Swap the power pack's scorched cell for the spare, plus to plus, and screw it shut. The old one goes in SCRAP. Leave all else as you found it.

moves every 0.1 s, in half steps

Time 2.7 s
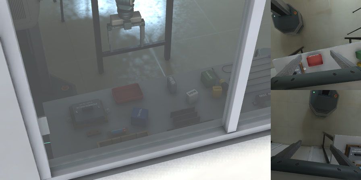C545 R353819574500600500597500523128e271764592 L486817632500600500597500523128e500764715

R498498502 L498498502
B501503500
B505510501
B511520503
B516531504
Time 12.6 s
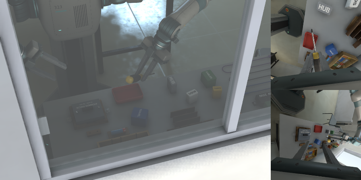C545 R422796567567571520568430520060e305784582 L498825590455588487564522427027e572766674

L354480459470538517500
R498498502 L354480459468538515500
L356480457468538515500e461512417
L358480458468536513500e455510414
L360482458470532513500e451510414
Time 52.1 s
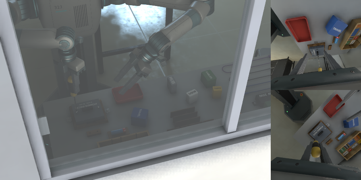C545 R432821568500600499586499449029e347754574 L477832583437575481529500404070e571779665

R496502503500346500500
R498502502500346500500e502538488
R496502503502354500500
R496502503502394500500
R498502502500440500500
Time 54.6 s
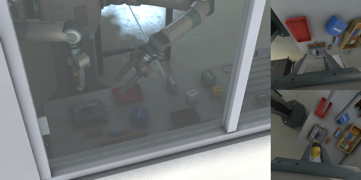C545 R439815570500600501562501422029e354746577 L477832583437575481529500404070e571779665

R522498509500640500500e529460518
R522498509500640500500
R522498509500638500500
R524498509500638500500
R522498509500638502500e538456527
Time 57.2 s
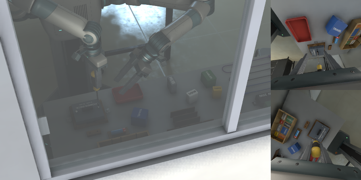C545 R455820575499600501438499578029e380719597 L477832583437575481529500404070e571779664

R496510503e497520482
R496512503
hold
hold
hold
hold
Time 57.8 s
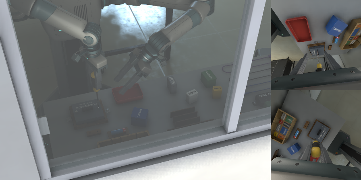C545 R455822575500600500438500578029e379721595 L477832584437575481529500404070e571779664

R498504500500452500500
R498504500500404500500
R498504500500368500500
R498504500502354500500
R498504500502350500500
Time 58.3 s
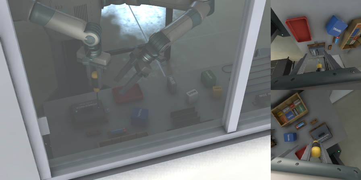C545 R455822575499600500404499528029e376727590 L477832583437575481529500404070e571779664

R498504500502348500500e481558456
R496504501502348500500
R496502503500350500500
R496502503500350500500
R498502502500348500500e489554469
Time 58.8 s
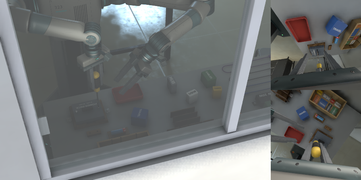C545 R455822575499600499429499429029e372738582 L477832583437575481529500404070e571779664

R498502502502348500500
R496502503502348500500
R496502503502350500500e492550475
R496502503502348500500
R496502503502348500500
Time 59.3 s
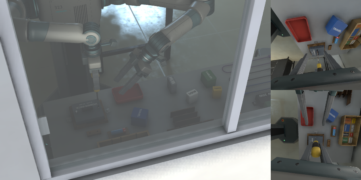C545 R455822575500600499518499402029e370747577 L477832583437575481529500404070e571779664

R496502503500348500500e499546480
R496502503500350500500
R496502503500350500500
R496502503500348500500
R496502503500348502500e504540487
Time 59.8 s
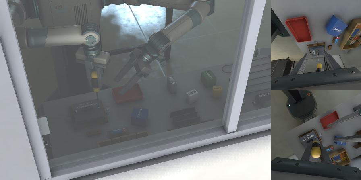C545 R455822575501600499598499479029e369756573 L477832583437575481529500404070e571779664

R496502503500348502500
R496500503500358502500
R496494503502406500500
R496486503502468500500
R498486502502542500500e503484506
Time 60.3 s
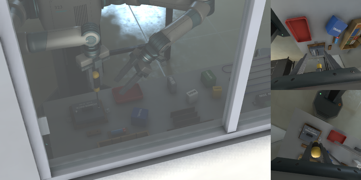C545 R455822575501600500583499556029e370761572 L477832583437575481529500404070e571779664

R498488502500596500500e501470510
R498494502498630500500e499468510
R498496502500642500500
R498498502500648500500e502466512
R498498500500648500500
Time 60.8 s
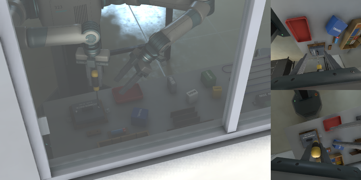C545 R455820575500600500597500477029e370754574 L477832583437575481529500404070e571779665

R498496500500650500500
R498496500500650498500e504462516
R498498500500650498500
R498498500500650500500
R498498500500650500500e511458523
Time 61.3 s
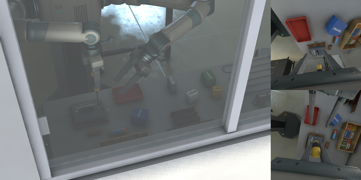C545 R455820575500600500527500404029e370746577 L477832583437575481529500404070e571779664

R498498500500650500500
R496496501498650500500
R496496501498650500500
R496496501498650500500e516454528
R496498501500650500500
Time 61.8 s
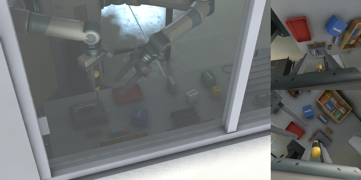C545 R455820575499600499428499431029e372736583 L477832583437575481529500404070e571779664

R496496501500650500500
R496498501500650500500e521452535
R496498501498648500500
R496496503498648500500
R496496503500650500500
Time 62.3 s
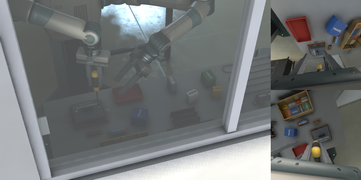C545 R455820575499600500404499530029e376726590 L477832583437575481529500404070e571779664

R496496503500642500500
R496498501500602500500
R498502502498556500500
R498506502
R498510502
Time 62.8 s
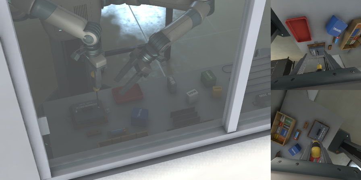C545 R455821575499600500443499582029e380720596 L477832583437575481529500404070e571779664

R496508501500502500500
hold
hold
R496502503500452500500
R496502501500402500500e485536466
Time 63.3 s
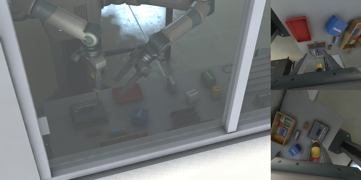C545 R455822575499600500443499582029e379720596 L477832583437575481529500404070e571779664

R498502500500364500500
R498502500502352500500
R498502500502348500500
R498502500502346500500
R498502502502346500500e482560458
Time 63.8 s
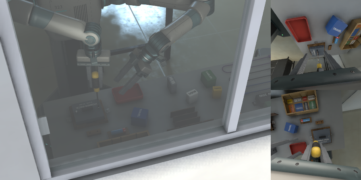C545 R455822575499600499400499491029e374730587 L477832583437575481529500404070e571779664

R498502502502346500500
R496502503502346500500
R496502503502346500500
R496502503502346500500e489554467
R496502503502346500500
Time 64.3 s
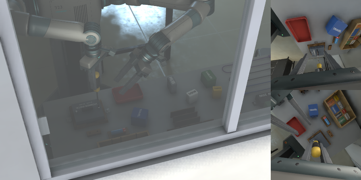C545 R455822575500600499462499408029e371741580 L477832583437575481529500404070e571779664

R496502503502346500500
R496502503500346500500
R496502503500346500500e499550478
R496502503500346500500
R496502503500346502500
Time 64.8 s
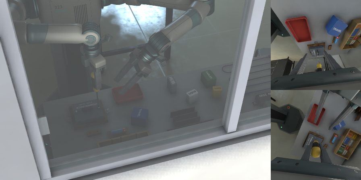C545 R455822575501600499564499423029e369750575 L477832583437575481529500404070e571779664

R496502503500346502500e504546483
R496502503500346502500
R496502503502346502500
R496502503502346500500e504540487
R496500503502356500500
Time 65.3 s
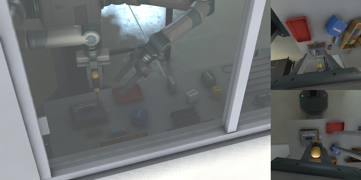C545 R455822575501600500598499521029e370758572 L477832583437575481529500404070e571779664

R496494503500404500500
R496488503500466500500
R498486502500540500500
R498488502500596500500
R498494502500630500500e501470510
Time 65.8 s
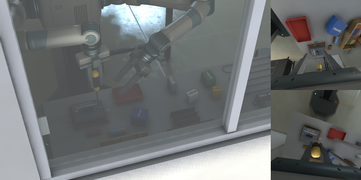C545 R455820575500600500593499537029e370759572 L477832583437575481529500404070e571779665

R498496502500644500500
R498498502500648500500
R498498500500648500500e502464514
R498498500500648498500
R498496500500650498500
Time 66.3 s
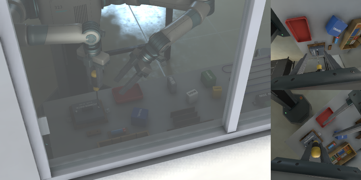C545 R455820575500600500579500439029e370751575 L477832583437575481529500404070e571779665

R498496500500650498500e505458519
R498498500500650500500
R498498500500650500500
R498498500500650500500
R496496501500650500500e512456525
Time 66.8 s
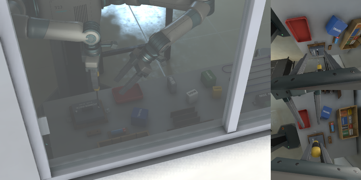C545 R455820575500600500484500401029e371742579 L477832583437575481529500404070e571779665

R496496501498650500500
R496496501498650500500
R496498501498650500500
R496498501500650498500e519452534
R496498501500650500500
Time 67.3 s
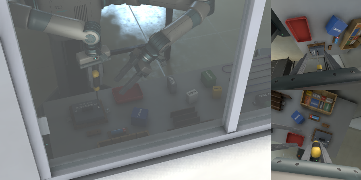C545 R455820575499600500406499467029e373732586 L477832583437575481529500404070e571779664

R496496501500648500500
R496496501500648500500
R496496503498650500500
R496498503498642500500
R496498503500602500500
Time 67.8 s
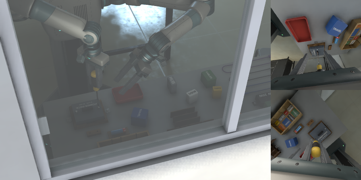C545 R455820575499600500425499566029e378721595 L477832583437575481529500404070e571779664

R498500502500556500500
R498506500
R498510500 L496498501
R496510501
hold
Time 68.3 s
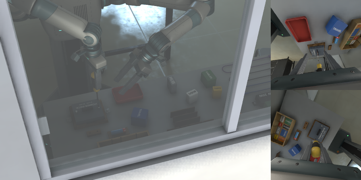C545 R455822575499600500443499582029e380720597 L477832583437575481529500404070e571779664

R496502503
R496502503500500500500
hold
hold
R496502503500452500500
R498502500500404500500e485536466
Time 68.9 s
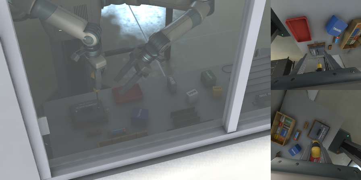C545 R455822575499600500439500580029e380720596 L477832583437575481529500404070e571779664

R498502500502366500500
R498502500502352500500
R496502501502346500500
R496502501502346500500
R496502501502346500500e479558457
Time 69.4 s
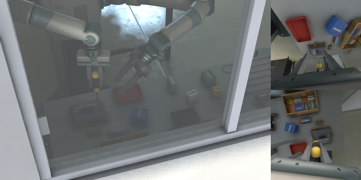C545 R455822575499600499400499492029e375730587 L477832583437575481529500404070e571779664

R498502502502346500500
R496502503502344500500
R498502502500344500500
R496502503502346500500e489556467
R496502503502346500500
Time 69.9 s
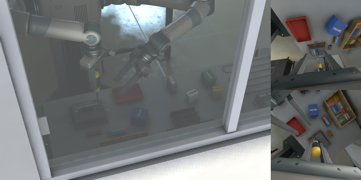C545 R455822575500600499462499408029e371740580 L477832583437575481529500404070e571779664

R496502503502346500500
R496502503500344500500e494552475
R496502503500346500500
R496502503502346500500
R496502503502346500500e499548482
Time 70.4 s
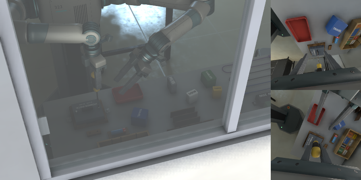C545 R455822575501600499564499423029e370750576 L477832583437575481529500404070e571779664

R496502503502346500500
R496502503500344500500
R496502503500344500500
R496502503500344500500e504542485
R496502501500356500500
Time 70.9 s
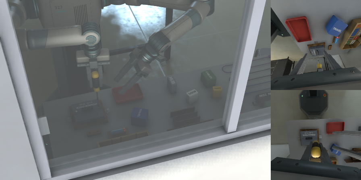C545 R455822575501600500598499522029e370758573 L477832583437575481529500404070e571779664

R496494501500404500500
R496488501500466500500
R496486503500540500500
R498488502500596500500e503472510
R498494502500630500500e500466512
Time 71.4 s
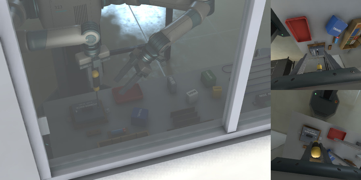C545 R455820575500600500593500537029e370758572 L477832583437575481529500404070e571779664

R498496502500644500500
R498498502500648498500
R498498500500648498500e504464514
R498498500500648498500
R498496500500650500500
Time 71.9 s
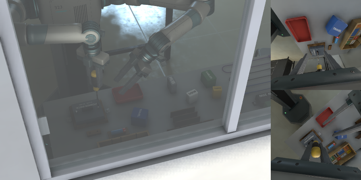C545 R455820575501600500579499439029e370750575 L477832583437575481529500404070e571779664

R498496502500650500500
R498498500500650500500e509460519
R498498500500650498500
R498498498500650498500
R496498501500650500500e512456527
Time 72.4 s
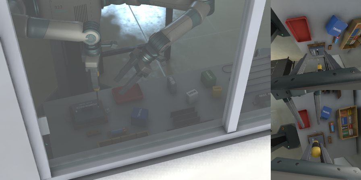C545 R455820575500600500484500401029e371742579 L477832583437575481529500404070e571779664

R496496501500650500500
R496496501498650500500
R496496501498650500500
R496498501500650500500e521452533
R496498501500650500500
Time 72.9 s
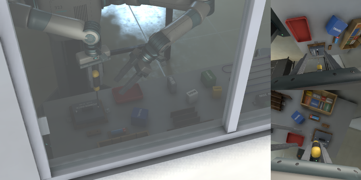C545 R455820575499600500406499467029e373731586 L477832583437575481529500404070e571779664

R496496501500650500500
R496496501498650500500
R496498503498648500500
R496498503500642500500
R496498503500602500500
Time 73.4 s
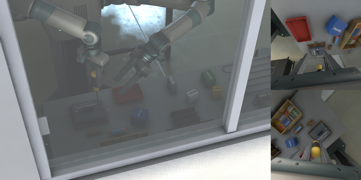C545 R455820575499600500419499558029e378721595 L477832583437575481529500404070e571779664

R496500501
R498506500
R498510502500506500500
R498510502
hold
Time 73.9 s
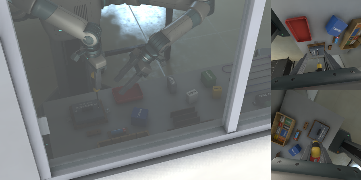C545 R455822575499600500443499582029e380719597 L477832583437575481529500404070e571779664

R496502503
hold
hold
R496502503500452500500
R496502503500402500500e485536466
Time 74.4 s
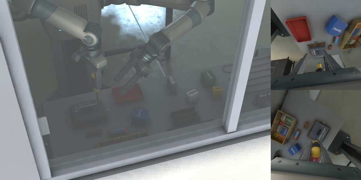C545 R455822575499600500434500575029e380720597 L477832583437575481529500404070e571779664

R498502500500364500500
R498502500502352500500
R498502500502348500500
R498502500502346500500
R496502501502346500500e479560455
